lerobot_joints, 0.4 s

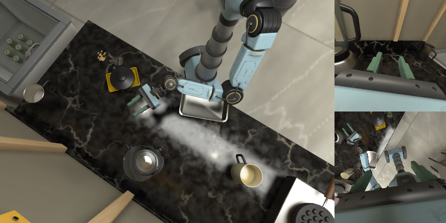R joints 148 -14 -111 37 -28 115 -125, 350 68 702, 0 0 -100, 0 -100 0, 110. L joints 14 34 -18 101 -26 -48 -120, 586 391 251, 92 35 -18, 35 -93 -5, 47. Torso joints 487. Camera 467 641 1199, -4 -21 -98, -98 21 -1
{"right_j1.pos": 148.1, "right_j2.pos": -13.8, "right_j3.pos": -110.6, "right_j4.pos": 37.5, "right_j5.pos": -28.0, "right_j6.pos": 115.3, "right_j7.pos": -124.8, "right_grip.pos": 100, "left_j1.pos": 14.0, "left_j2.pos": 33.6, "left_j3.pos": -17.9, "left_j4.pos": 101.2, "left_j5.pos": -26.2, "left_j6.pos": -48.4, "left_j7.pos": -120.4, "left_grip.pos": 42, "t1.pos": 486.7}

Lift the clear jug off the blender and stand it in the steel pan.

{"right_j1.pos": 148.1, "right_j2.pos": -13.7, "right_j3.pos": -110.6, "right_j4.pos": 37.8, "right_j5.pos": -28.0, "right_j6.pos": 115.1, "right_j7.pos": -124.7, "right_grip.pos": 100, "left_j1.pos": 14.4, "left_j2.pos": 39.8, "left_j3.pos": -9.1, "left_j4.pos": 102.3, "left_j5.pos": -19.8, "left_j6.pos": -52.6, "left_j7.pos": -120.3, "left_grip.pos": 39, "t1.pos": 487.3}
